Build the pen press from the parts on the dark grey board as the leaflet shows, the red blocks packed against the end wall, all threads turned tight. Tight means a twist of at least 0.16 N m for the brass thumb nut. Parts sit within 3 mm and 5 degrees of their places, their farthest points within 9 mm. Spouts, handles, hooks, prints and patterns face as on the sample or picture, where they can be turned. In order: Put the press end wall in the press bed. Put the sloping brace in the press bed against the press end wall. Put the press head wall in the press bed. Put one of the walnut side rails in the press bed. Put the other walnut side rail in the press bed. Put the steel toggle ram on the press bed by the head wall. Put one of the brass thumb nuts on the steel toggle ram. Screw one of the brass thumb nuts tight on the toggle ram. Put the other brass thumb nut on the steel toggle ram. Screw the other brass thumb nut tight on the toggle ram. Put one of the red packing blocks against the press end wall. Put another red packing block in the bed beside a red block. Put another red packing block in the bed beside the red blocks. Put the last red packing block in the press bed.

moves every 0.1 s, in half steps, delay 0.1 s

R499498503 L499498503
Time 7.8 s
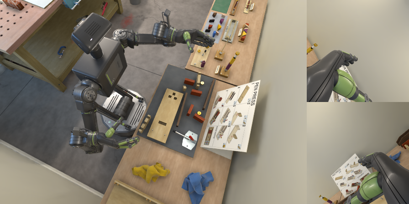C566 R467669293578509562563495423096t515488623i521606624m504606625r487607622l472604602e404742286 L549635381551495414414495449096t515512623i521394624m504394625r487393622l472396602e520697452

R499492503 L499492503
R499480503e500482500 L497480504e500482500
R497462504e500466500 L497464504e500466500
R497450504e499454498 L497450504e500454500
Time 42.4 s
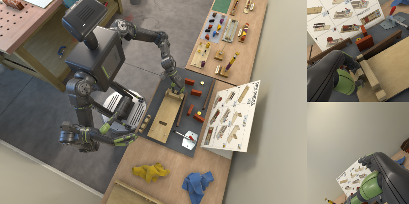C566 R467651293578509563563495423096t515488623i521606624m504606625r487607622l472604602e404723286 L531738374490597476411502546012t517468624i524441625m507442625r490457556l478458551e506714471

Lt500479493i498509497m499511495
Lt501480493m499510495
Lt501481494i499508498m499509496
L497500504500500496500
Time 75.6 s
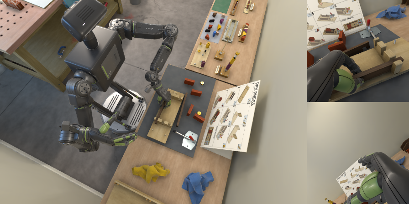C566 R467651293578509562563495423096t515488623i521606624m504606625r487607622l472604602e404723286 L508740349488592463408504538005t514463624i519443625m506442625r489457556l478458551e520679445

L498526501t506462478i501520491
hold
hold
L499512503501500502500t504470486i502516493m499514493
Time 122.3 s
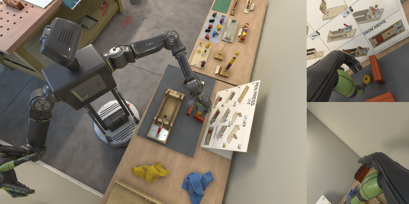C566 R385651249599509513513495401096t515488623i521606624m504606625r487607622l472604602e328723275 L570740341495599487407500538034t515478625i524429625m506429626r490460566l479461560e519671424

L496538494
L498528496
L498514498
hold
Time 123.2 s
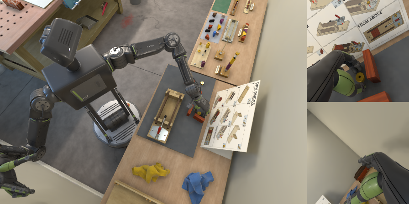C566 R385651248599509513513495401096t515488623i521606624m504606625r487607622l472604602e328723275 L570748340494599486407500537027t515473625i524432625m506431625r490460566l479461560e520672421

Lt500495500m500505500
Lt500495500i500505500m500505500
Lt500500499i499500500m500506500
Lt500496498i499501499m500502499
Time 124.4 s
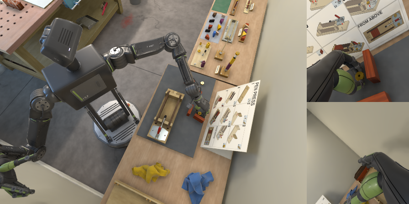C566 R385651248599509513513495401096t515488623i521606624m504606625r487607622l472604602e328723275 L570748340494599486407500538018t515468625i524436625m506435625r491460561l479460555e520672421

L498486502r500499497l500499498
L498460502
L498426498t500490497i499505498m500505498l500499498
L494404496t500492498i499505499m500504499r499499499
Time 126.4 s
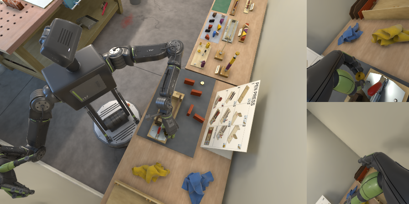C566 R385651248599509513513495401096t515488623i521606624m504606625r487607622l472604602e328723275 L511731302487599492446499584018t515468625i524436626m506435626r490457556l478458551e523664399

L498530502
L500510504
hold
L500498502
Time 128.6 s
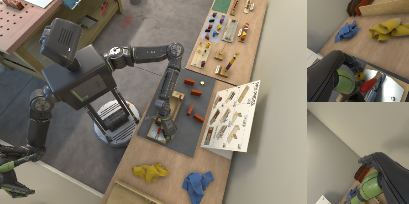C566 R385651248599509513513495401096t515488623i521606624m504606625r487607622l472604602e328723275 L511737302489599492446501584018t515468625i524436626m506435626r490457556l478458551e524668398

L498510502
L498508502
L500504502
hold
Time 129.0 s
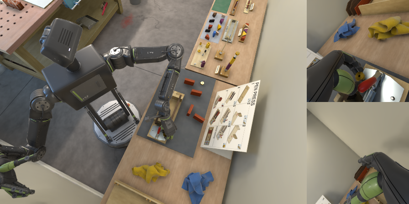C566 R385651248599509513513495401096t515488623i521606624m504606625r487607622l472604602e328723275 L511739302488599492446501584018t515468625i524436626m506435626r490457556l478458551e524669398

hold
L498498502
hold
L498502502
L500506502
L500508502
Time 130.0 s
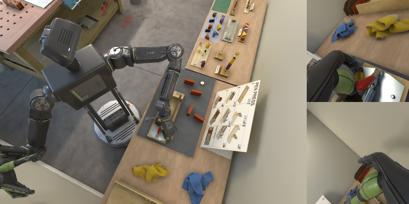C566 R385651248599509513513495401096t515488623i521606624m504606625r487607622l472604602e328723275 L511741302488599493452500588018t515468625i524436626m506435626r490457556l478458551e524668397

L500498502500552500500t501491498i499505498m500505498
L502498500500552500500t501490498i498506498
L502500500500552500500t501492498i499505498m500504498e502524496
L500498500500552500500e504546502
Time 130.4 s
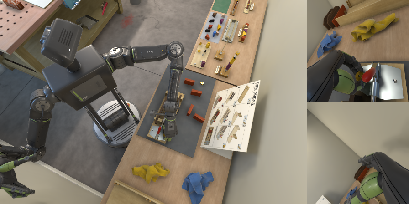C566 R385651248599509513513495401096t515488623i521606624m504606625r487607622l472604602e327723275 L511741302486599498488500599018t516468625i524436625m506435625r490457556l478458551e523665397

L500498500500550500500t499490497e504554496
Re500500502 L500498498500554500500t499491497e501554484
L498498498500572500500m500503499e497568466
L498498498500588500500t499490497
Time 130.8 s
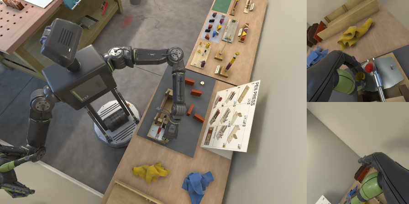C566 R385651248599509513513495401096t515488623i521606624m504606625r487607622l472604602e327723275 L511741302487599504526500596018t517469625i524436625m506436625r490457556l478458551e524676396

L500498498500600502500t499489497i499505499
L498498496500610500500t499488497i499506499m500504499
L496498498500586500500
L498496498502542500500
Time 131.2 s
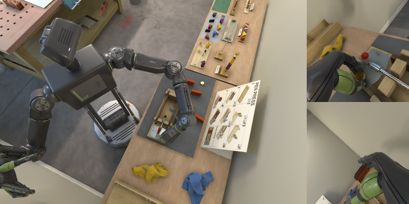C566 R385651248599509513513495401096t515488623i521606624m504606625r487607622l472604602e328723276 L512742302492599511584500555017t516469625i524436625m506436625r490457556l478458551e521685378

hold
hold
L498498502
L498500500t499494498i499503499m500502499
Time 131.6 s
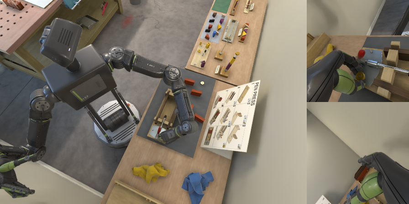C566 R385651248599509513513495401096t515488623i521606624m504606625r487607622l472604602e328723275 L512741302494599513592501539017t516469625i524437626m506436625r490457556l478458551e520685372

L500500500500494500500t500501500i500499500m500499500
L500500502500460500500t500502500i500497500m500497500
L500500504500424498500t500504500i500495500m500495500e520492585
L502500506498408498500m500498500
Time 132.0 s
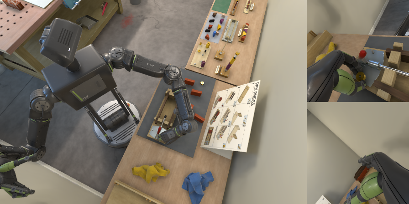C566 R385651248599509513513495401096t515488623i521606624m504606625r487607622l472604602e327723276 L511742301493599513587500550021t516472625i524435626m506435625r490457556l478458551e521685376

L500496506498408500500i500498500
L500498506500414500500t500502500r500502503l500501503
L500498504500420498500t499501500m500499500r500502506e504472556
L498498504498426500500r500502506l501502506
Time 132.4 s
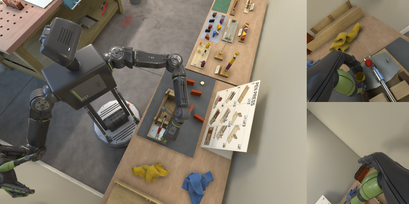C566 R385651249599509513513495401096t515488623i521606624m504606625r487607622l472604602e328723276 L512742302487599506537499593027t516474625i524432625m506433625r490458557l478459552e523682394

L498498504498430500500r500500502
L498500502498436500500r500500502l500500503e499500520
L500498496498456500500r500500502l500500502
L502500490r500501503
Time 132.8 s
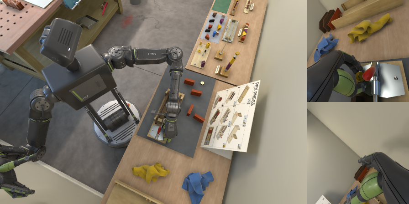C566 R385651248599509513513495401096t515488623i521606624m504606625r487607622l472604602e328723276 L511742302487599498486500599028t515475625i524432625m506432625r490459562l479460558e524679401

L508498490500496500500r500500502
L516498493t500499499r500500502l500500501
L518498493t499496499
L518498491
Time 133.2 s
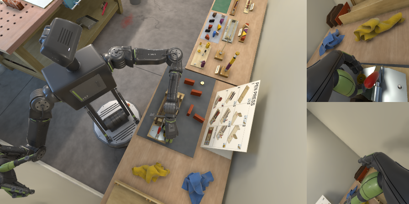C566 R385651248599509513513495401096t515488623i521606624m504606625r487607622l472604602e328723276 L513742300486599497478500598032t516478625i524432625m506432625r490460565l478461559e524680400

L513498487t499493499
L509498486t500492499
L504498490
Lt503493499
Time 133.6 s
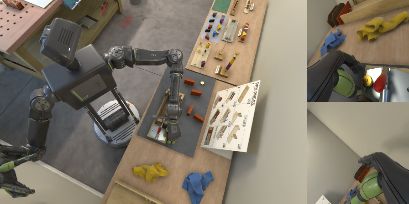C566 R385651248599509513513495401096t515488623i521606624m504606625r487607622l472604602e328723276 L516742298487599497478500598030t513477625i524432625m506432625r490460566l478461560e524680398

L498498498
L498498500t504496499
hold
Lt504498500
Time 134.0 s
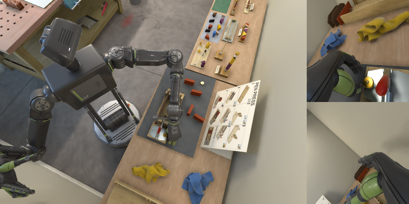C566 R385651248599509513513495401096t515488623i521606624m504606625r487607622l472604602e328723276 L516742297487599496478501598025t513472624i524432625m506432625r490460566l478461560e524680397

L496496500t505499500
L496496492t505500500
L493496484
L487496483t505500500
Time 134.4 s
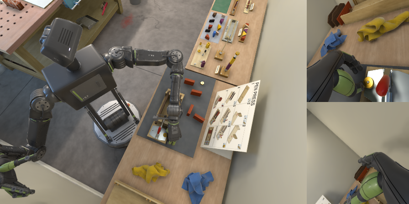C566 R385651248599509513513495401096t515488623i521606624m504606625r487607622l472604602e328723276 L517742297487599496478501598026t513472624i524432625m506432625r490460566l478461560e524680397

L481496485t505501501
L478498489
L474498495t506503501
L474500503t505505501
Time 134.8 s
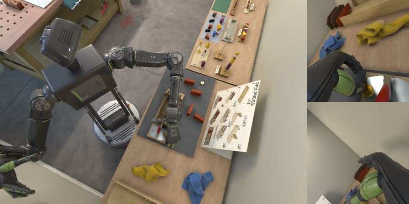C566 R385651248599509513513495401096t515488623i521606624m504606625r487607622l472604602e328723276 L514742293487599496478501598023t515470624i524432625m506432625r490460566l478461560e524680393

L476500511t503506501
L485500517t501506501
L489500520t499506501
L495500522t497506501
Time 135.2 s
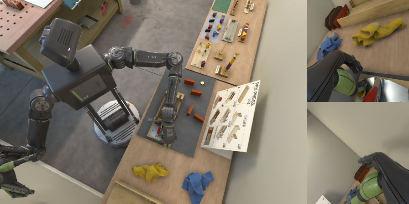C566 R385651248599509513513495401096t515488623i521606624m504606625r487607622l472604602e327723276 L510742294487599496478501598024t520471624i524432625m506432625r490460566l478461560e524680394

L501500522t496505501
L509498520t495503500
L513498517t495502500
L519496513t495500500
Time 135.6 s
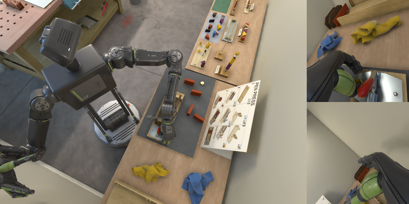C566 R385651248599509513513495401096t515488623i521606624m504606625r487607622l472604602e328723276 L509742299487599496478501598031t519478625i524432625m506432625r490460566l478461560e524680398

L520496507t495498499
L520498501t496496499
L520498495t497495499
L515498487t499495499
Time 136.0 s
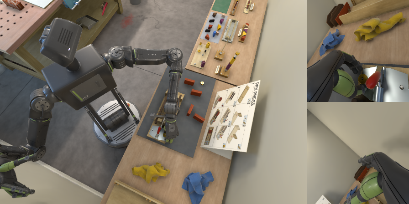C566 R385651248599509513513495401096t515488623i521606624m504606625r487607622l472604602e328723276 L513742300487599496478501598032t513479625i524432625m506432625r490460566l478461560e524680400

L509498484t500495499
L503498482t502497500
L497498482t503497500
L491498482
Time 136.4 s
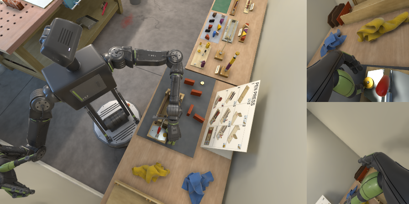C566 R385651248599509513513495401096t515488623i521606624m504606625r487607622l472604602e328723276 L516742297487599496478501598028t512475624i524432625m506432625r490460566l478461560e524681397

L485498485t504499500
L480498491
L476498495t505501501
L474498503t506503501e500496494
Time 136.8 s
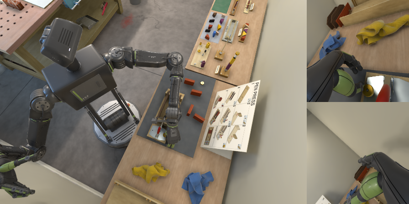C566 R385651248599509513513495401096t515488623i521606624m504606625r487607622l472604602e328723276 L514742293487599496478501598024t512470623i524432625m506432625r490460566l478461560e524681393

L474500511t505505501e500496500
L483500517t503507501e500498508
L489502522t501507501e501498514
L495500524t499508502
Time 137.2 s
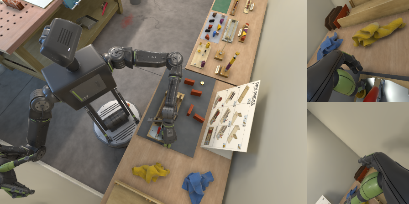C566 R385651248599509513513495401096t515488623i521606624m504606625r487607622l472604602e328723276 L509742294487599496478501598023t519470624i524432625m506432625r490460566l478461560e524680394

L501500524t497507501
L509500524t496506501
L515500519t495503500
L519498513t495501500
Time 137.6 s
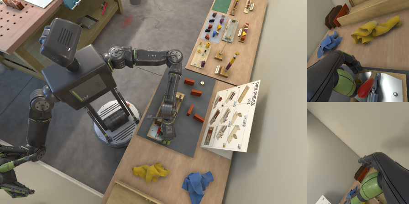C566 R385651248599509513513495401096t515488623i521606624m504606625r487607622l472604602e327723275 L509742299487599496478501598031t519478625i524432625m506432625r490460566l478461560e524680398

L520496507t495498500
L520496499t497497499
L518498493t498496499
L513498487t499495499
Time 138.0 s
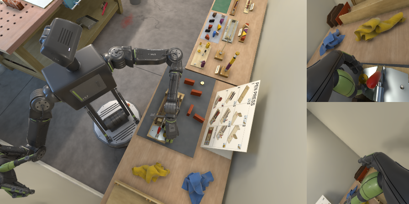C566 R385651248599509513513495401096t515488623i521606624m504606625r487607622l472604602e328723275 L514742300487599496478500598032t514479625i524432625m506432625r490460566l478461560e524680400

L509498484t500495499
L503498482t502496500
L497498482t503496500
L491498482
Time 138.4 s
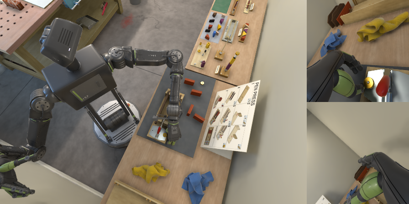C566 R385651248599509513513495401096t515488623i521606624m504606625r487607622l472604602e328723275 L516742297486599496478501598028t512475624i524432625m506432625r490460566l478461560e524680397

L485498485t504498500
L480498491
L476498495t505500500
L476498503t505503500
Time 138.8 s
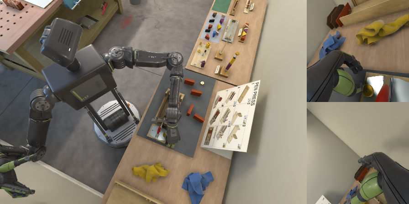C566 R385651248599509513513495401096t515488623i521606624m504606625r487607622l472604602e328723275 L514742293487599496478501598024t512470624i524432625m506432625r490460566l478461560e524680393

L476500511
L483500519t503506501
L489500522t501507502
L495500522t499508502
